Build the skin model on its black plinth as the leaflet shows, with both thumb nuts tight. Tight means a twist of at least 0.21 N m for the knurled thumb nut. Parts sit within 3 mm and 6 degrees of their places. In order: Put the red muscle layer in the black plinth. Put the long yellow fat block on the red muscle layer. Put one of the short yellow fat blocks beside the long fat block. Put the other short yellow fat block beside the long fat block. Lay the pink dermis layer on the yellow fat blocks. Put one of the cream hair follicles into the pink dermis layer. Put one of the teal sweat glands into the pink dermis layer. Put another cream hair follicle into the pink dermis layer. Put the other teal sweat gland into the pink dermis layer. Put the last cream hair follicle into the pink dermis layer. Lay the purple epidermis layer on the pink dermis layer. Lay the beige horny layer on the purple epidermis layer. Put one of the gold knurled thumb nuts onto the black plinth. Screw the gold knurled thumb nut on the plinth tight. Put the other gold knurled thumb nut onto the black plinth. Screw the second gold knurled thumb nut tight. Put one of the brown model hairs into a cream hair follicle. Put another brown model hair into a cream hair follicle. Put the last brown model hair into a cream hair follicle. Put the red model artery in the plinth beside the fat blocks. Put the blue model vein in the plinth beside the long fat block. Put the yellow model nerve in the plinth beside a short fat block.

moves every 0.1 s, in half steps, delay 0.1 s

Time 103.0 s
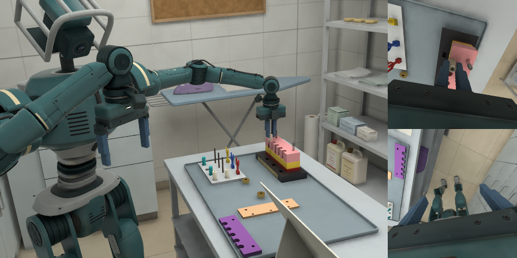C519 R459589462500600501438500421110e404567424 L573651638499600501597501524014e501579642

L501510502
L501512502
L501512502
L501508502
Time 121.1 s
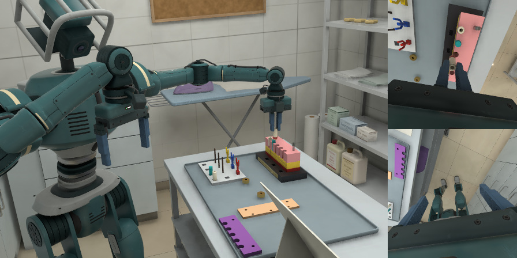C519 R460589462500600501438500421110e404567424 L576639622499600501598500521015e503580639

L501508502
hold
L500500500
hold
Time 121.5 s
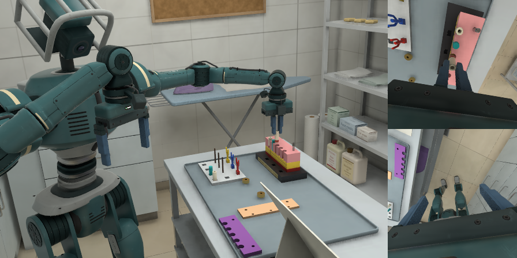C519 R459589462500600501438500421110e404567424 L577642623499600501597500524015e504581638

L502504499
L502508499
L502512499
L502512499500498500500
L500510500
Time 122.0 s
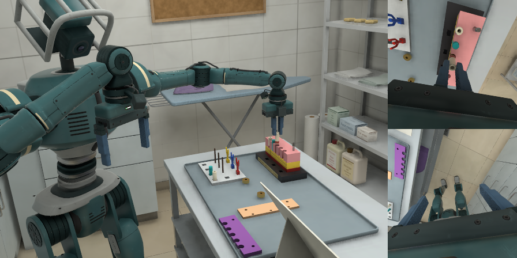C519 R459589462500600501438500421110e404567424 L577643622499600501597500524015e505581638

L500506500
L500506500
L500508500
L500510500
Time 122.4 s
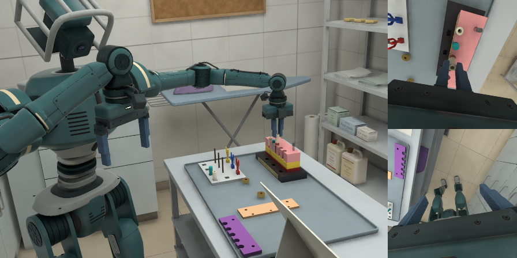C519 R459589462500600501438500421110e404567424 L577645622499600501597500524015e505582637

L500510500
L500510500
L500510500
L500512500
